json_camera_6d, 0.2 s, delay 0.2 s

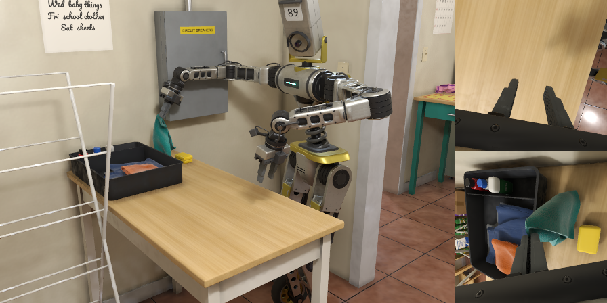R -304 -170 2008, -44 89 7, 50 18 85, 2. L 128 84 1452, -18 85 50, 76 -20 62, 40. Base. Camera 631, -1 -96 -28
{"right": {"position": [-0.304, -0.170, 2.008], "rotation": [-0.746, -0.408, 0.527, 0.498, 0.183, 0.847], "gripper": 0.002}, "left": {"position": [0.128, 0.084, 1.452], "rotation": [-0.620, -0.492, 0.612, 0.763, -0.195, 0.616], "gripper": 0.040}, "base": [0.000, 0.000, 0.000]}

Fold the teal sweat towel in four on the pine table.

{"right": {"position": [-0.300, -0.228, 1.983], "rotation": [-0.869, -0.416, 0.266, 0.280, 0.028, 0.959], "gripper": 0.000}, "left": {"position": [0.128, 0.084, 1.452], "rotation": [-0.620, -0.492, 0.611, 0.763, -0.195, 0.616], "gripper": 0.040}, "base": [0.000, 0.000, 0.000]}
